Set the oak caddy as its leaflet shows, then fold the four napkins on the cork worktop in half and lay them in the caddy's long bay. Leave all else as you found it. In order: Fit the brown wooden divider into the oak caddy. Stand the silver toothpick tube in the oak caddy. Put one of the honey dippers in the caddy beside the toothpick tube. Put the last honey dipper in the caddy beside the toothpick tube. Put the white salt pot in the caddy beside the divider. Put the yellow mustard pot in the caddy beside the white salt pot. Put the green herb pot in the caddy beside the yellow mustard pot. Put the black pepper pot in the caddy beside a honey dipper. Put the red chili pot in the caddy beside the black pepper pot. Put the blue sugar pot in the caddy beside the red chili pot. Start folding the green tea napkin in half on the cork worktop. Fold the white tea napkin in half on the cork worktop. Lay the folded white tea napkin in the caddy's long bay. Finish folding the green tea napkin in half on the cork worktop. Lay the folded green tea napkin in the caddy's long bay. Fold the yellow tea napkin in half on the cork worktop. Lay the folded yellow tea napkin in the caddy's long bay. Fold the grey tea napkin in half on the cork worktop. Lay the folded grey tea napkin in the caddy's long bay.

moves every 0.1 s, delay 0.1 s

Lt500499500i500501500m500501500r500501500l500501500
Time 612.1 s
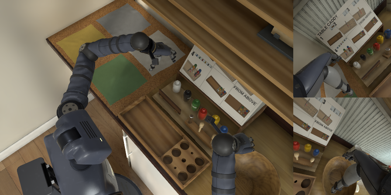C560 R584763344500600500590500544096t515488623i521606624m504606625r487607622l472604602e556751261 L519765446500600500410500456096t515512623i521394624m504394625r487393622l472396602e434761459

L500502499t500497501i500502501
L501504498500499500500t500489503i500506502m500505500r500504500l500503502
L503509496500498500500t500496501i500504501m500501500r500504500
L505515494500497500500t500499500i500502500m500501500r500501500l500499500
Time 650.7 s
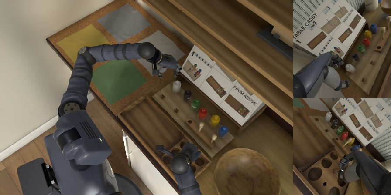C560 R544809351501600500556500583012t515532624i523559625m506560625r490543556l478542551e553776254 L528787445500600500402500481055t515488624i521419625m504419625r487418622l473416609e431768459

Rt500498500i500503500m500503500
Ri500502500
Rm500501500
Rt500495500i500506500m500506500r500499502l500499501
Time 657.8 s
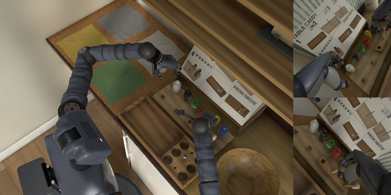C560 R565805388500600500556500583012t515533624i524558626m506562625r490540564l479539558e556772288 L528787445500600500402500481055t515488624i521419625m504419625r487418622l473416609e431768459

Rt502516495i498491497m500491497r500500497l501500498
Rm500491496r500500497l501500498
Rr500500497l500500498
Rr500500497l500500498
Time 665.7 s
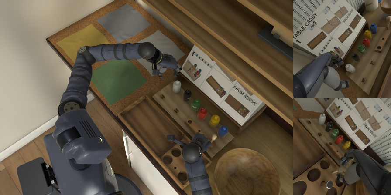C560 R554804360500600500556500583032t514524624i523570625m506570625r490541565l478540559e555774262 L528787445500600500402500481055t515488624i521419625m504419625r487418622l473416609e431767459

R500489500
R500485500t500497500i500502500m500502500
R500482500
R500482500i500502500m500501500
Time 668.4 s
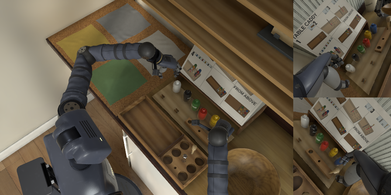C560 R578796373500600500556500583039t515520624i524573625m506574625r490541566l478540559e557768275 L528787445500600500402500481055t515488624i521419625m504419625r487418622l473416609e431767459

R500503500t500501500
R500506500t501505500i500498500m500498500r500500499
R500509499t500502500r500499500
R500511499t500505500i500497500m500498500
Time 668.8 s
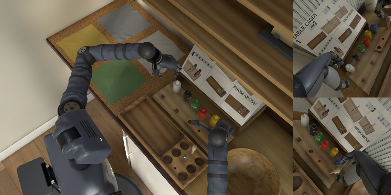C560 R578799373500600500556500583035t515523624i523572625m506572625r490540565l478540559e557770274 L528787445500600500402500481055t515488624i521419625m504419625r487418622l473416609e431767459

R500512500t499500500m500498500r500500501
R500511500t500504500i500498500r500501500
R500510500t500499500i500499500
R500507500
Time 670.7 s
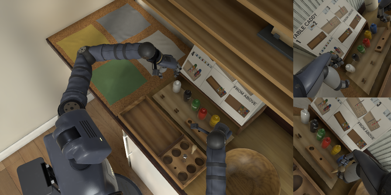C560 R578804373500600500556500583014t515530625i524558626m506561626r490541566l478540559e556772274 L528787445500600500402500481055t515488624i521419625m504419625r487418622l473416609e431767459

Rt501514496i499496498m500495498r500500497l501500498
Rm500494498
Ri499494498m499493498r500500497l501500497
Rm499493497r500500497
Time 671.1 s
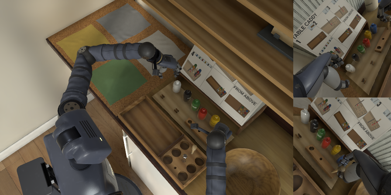C560 R578805373500600500556500583012t515532624i524558625m507561626r490541564l479540558e556772274 L528787445500600500402500481055t515488624i521419625m504419625r487418622l473416609e431767459

Ri499493498l500500498
Rr500500497l500500498
hold
Rt502513496m500493497r500501497l500501498
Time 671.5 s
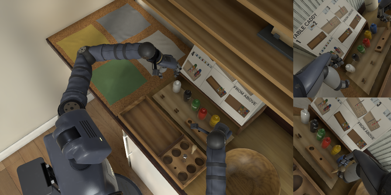C560 R578805373500600500556500583011t515532624i524557625m506561625r490540560l479540555e556772274 L528787445500600500402500481055t515488624i521419625m504419625r487418622l473416609e431767459

R500499499l500501498
R500497499r500501498l500501498
R500494500t501513496r499501498l500501498
R499491500
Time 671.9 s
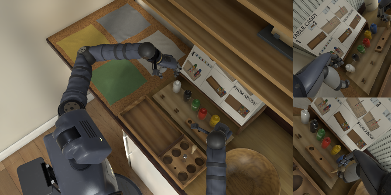C560 R578803372500600500556500583011t515532624i524557625m506561625r490542557l478541552e557772274 L528787445500600500402500481055t515488624i521419625m504419625r487418622l473416609e431767459

R499489500t501512496i499495498m500494497r499501499
R499488500
R499486498
R498485496
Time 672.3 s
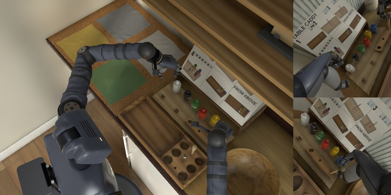C560 R578799372500600500556500583011t515533624i524557625m506561625r490542556l478542551e557770274 L528787445500600500402500481055t515488624i521419625m504419625r487418622l473416609e431767459

R496484491
R492485486
R488488480
R483492475
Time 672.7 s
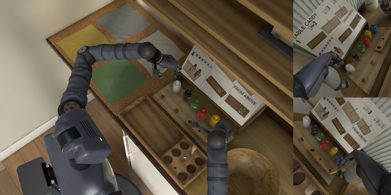C560 R575792367500600500556500583011t515533624i524557625m506561625r489542556l478542551e557767269 L528787445500600500402500481055t515488624i521419625m504419625r487418622l473416609e431767459

R479496471
R476498470t501513496i498494498m500493497r500501499
R474499470t501515496i498493498m500492497
R473500471t501516495i498492497m500491497
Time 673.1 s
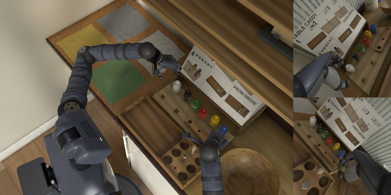C560 R565791354501600501556499583011t515533624i524557625m506561625r490543556l478542551e555767256 L528787445500600500402500481055t515488624i521419625m504419625r487418622l473416609e431767459

R471501473
R469500475m499491496
R469500478
R469500481
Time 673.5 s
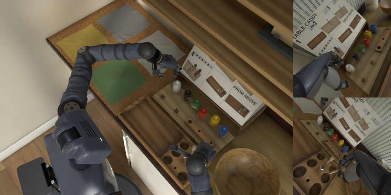C560 R552791343500600501556499583011t515533624i524557625m506561625r490543556l478542551e552766246 L528787445500600500402500481055t515488624i521419625m504419625r487418622l473416609e431767459

R470501487
R472502494
R475503502
R478504507
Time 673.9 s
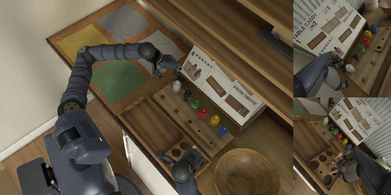C560 R541792339500600500556499583011t515533624i524556625m506561625r490543556l478542551e551766244 L528786445500600500402500481055t515488624i521419625m504419625r487418622l473416609e431767459

R482506508
R486508506
R492509503
R496510501
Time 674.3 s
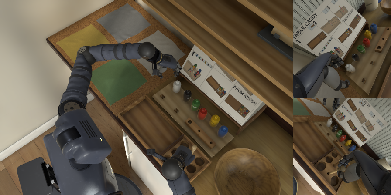C560 R534795342500600500556500583011t515533624i524556625m506561625r490543556l478542551e553767250 L528787445500600500402500481055t515488624i521419625m504419625r487418622l473416609e431767459

R499508500
R500505500
R500502500
hold
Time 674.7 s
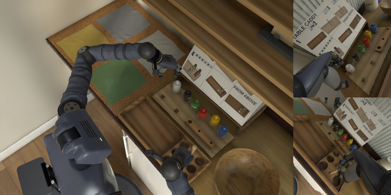C560 R534798343500600500556500583011t515533624i524556625m506561625r490543556l478542551e553769250 L528787445500600500402500481055t515488624i521419625m504419625r487418622l473416609e431767459

R500500500
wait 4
R500501501
R500502501
R500503500
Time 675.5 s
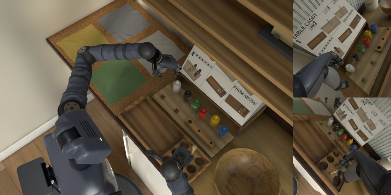C560 R534798343500600500556500583011t515533624i524556625m506561625r490543556l478542551e553769250 L528787445500600500402500481055t515488624i521419625m504419625r487418622l473416609e431767459

R499503500
R499503500
R500502500
R500502500
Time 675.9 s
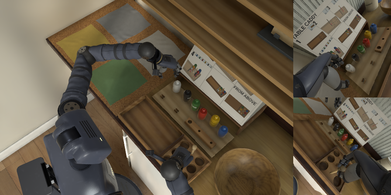C560 R533799343500600500556500583011t515533624i524556625m506561625r490543556l478542551e553770250 L528787445500600500402500481055t515488624i521419625m504419625r487418622l473416609e431767459

R500502500
R500502500
hold
hold
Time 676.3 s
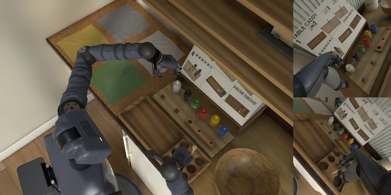C560 R534800343500600500556500583011t515533624i524556625m506561625r490543556l478542551e553770250 L528787445500600500402500481055t515488624i521419625m504419625r487418622l473416609e431767459

hold
R500501499
R500502499
R499504500
R500505500
R500506500
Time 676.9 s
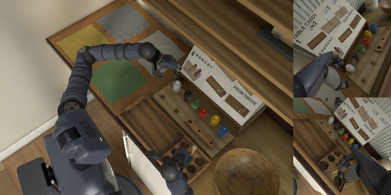C560 R534801343500600500556500583011t515533624i524556625m506561625r490543556l478542551e552771250 L528787445500600500402500481055t515488624i521419625m504419625r487418622l473416609e431767459

R500506500
R500506500
R500505500
R500504500
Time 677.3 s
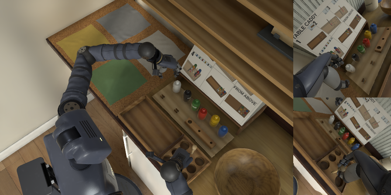C560 R534804343500600500556500583011t515533624i524556625m506561625r490543556l478542551e552773249 L528787445500600500402500481055t515488624i521419625m504419625r487418622l473416609e431767459

R500503500
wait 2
R500502499
hold
Rt500508498i499496499m500496499
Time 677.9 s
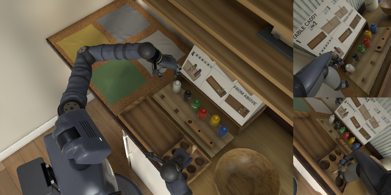C560 R534804343500600500556500583011t515533624i524557625m506561625r490543556l478542551e552773249 L528787445500600500402500481055t515488624i521419625m504419625r487418622l473416609e431767459

R500501500t500501500i500499500m500499500
Rt500498500i500502500m500501500
Rt500497500i500503500m500503500
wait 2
Rt500495500i500509500m500506500r500498502l500499502
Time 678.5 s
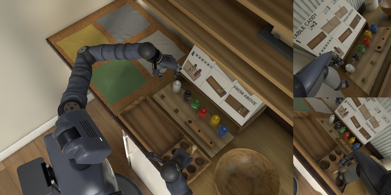C560 R534805343500600500556500583017t515529624i524559625m506564625r490543556l478542551e552773249 L528787445500600500402500481055t515488624i521419625m504419625r487418622l473416609e431767459

Rm500505500r500499504l501497503
R500499500r500497505l501498505
Ri500503500r500499506l500499503
Rr500500504l500500502
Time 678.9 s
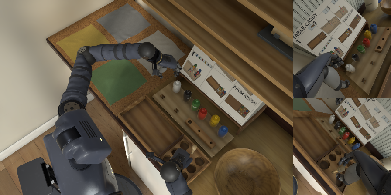C560 R534804343500600500556500583028t515525624i524568625m506569625r490541560l479539554e552773249 L528787445500600500402500481055t515488624i521419625m504419625r487418622l473416609e431767459

Rr500500504l500500502
Rt500499500i500502500m500502500r500500502
Rr500500502l501500502
Rt500499500l501500502
R500499500r500500501
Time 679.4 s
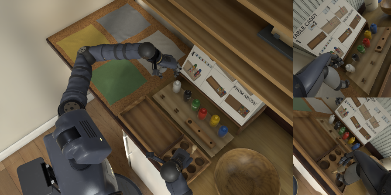C560 R534804343500600500556500583031t515524624i524570625m506570625r490540565l478539558e552773249 L528787445500600500402500481055t515488624i521419625m504419625r487418622l473416609e431767459

R500496500t500499500
R499491500
R499486500t500498500i500502500m500502500
R500482499
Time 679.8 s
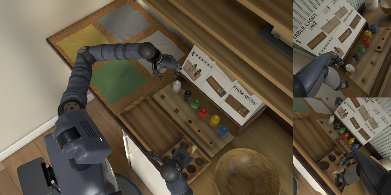C560 R533801343500600500556500583033t515523624i524571625m506571626r490540566l479539559e552771250 L528787445500600500402500481055t515488624i521419625m504419625r487418622l473416609e431767459

R501481500t500498500
R500482500
R500485500t500498500i500501500m500501500
R500490500
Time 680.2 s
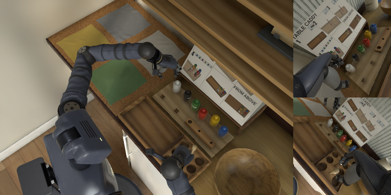C560 R534793343500600500556500583036t514521624i524573625m506573626r490540566l479539559e553767251 L528787445500600500402500481055t515488624i521419625m504419625r487418622l473416609e431767459

R500494500
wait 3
Li500498501m500499500
Lt500505501i501492501m500496500r500506498l500501500
Lt500514501i501486501m501488501r501527488l502517499
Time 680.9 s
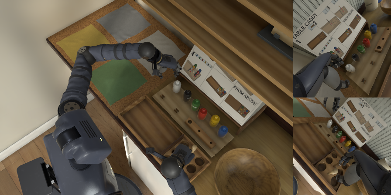C560 R534792343500600500556500583038t514520624i524573625m506573626r490540566l479539559e554766252 L528787445500600500402500481056t515489624i521417626m504418625r487418622l473416609e431767459

Lt501520500i502480499m502481501r502538468l506539484
Lt501518498i502487499m502480500r502533455l506542463
Li501491498r501515459l502524456
Lt500504499r501503477
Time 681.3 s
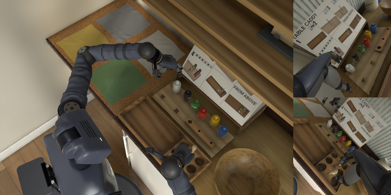C560 R534792343500600500556500583038t514520624i524573625m506573626r490540566l479539559e554766252 L528787445500600500402500481096t515510624i523397625m506397626r489459581l478460582e431767459

Ll501500489
Ll501500498
R501499499 Lt500499500i500501500m500501499r500500499l501501497
R504498498 L501501500500501500500l500499497
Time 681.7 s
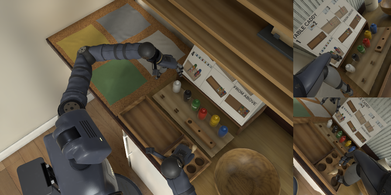C560 R534792343500600500556500583038t514520624i524573625m506573626r490540566l479539559e554766252 L528787445500600500402500481096t515512623i523394624m506394626r490460567l479461563e431767459

R510497497t501498500i499502500m500502500 L503502501t500495501i500504501m500504500l500500497
R516497495 L504503502500502500500t500498501i500502501m500502501
R521496492t500497500i500503500m500503500 L506504503500503500500t500495501i500504501
R525494491t500498500 L507505503500504500500t500492502i500505501m500503500r500500499
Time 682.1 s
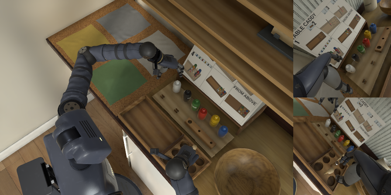C560 R540790341500600500556500583042t515518624i523575625m506575626r490540566l479539559e552766247 L529788446500600500401500484096t515508624i523398625m506397626r490460566l478461559e432768459

R527493490t500497500i500503500m500503500 L507505503500505500500t500496500i500503500m500502499r500499500
R528494490 L507505503500505500500t500497500i501503500m500504500r500500501
R528494490t500497500i500503500m500503500 L507505503500504500500t500498499i501503499m500505500r500500501
R528493490 L508505503500504500500t500497500i500504500m500505500
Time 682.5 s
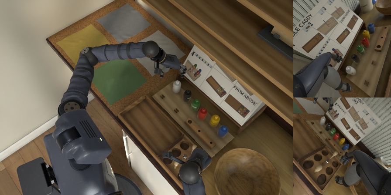C560 R552788336500600500556500583048t515516624i524578625m506579626r490540566l479539559e549765240 L533790447500600500400500490085t515502625i524404626m506401625r490460566l478461559e434769459

R527493490t500496500i500503500m500503500 L508505503500504500500t500496500i500504500m500505500
R527493490t500497500 L507506503500504500500t500495500i500505500m500505500
R528494490t500496500i500504500m500503500 L507506504500504500500m500505500
R528494490 L507505504500504500500t500496500i500504500m500505500
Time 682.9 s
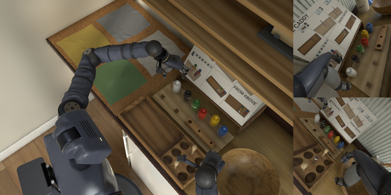C560 R564785332500600500556500583055t515512624i524582625m506582626r490540566l479539559e547764236 L536793449500600500400500496073t515497625i524409625m506408625r490460566l478461559e437770458

R529494490t500497500i500504500m500504500 L507506503500504500500t500496500i500505500m500505500
R532494488i500502500 L507509503500504499500t500496500i500505500m500505500
R534495486t500496500i500503500m500504500 L506511503500504499500t500496500i500505500m500505500
R536497485 L505513503500504500500t500497500i500502500m500502500r500500499
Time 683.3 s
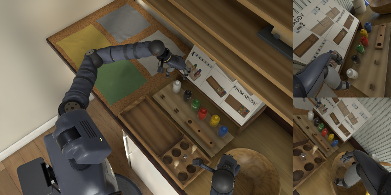C560 R576783328500600500556500583061t515509624i524585625m506585626r490540566l479539559e546764235 L538796450500600500400500502064t515493625i524414625m506413625r490460566l478461559e438771458

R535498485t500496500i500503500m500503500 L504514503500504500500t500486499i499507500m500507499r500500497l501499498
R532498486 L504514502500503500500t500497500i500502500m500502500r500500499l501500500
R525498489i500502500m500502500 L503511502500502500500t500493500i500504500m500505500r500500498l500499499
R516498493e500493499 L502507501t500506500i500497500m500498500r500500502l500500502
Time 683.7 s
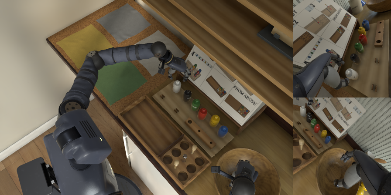C560 R591782321499600500556500583068t515505624i524588625m506589626r490540566l479539559e546764235 L541802451500600500400500507051t515485624i524419625m506418625r490460565l479461558e440774457

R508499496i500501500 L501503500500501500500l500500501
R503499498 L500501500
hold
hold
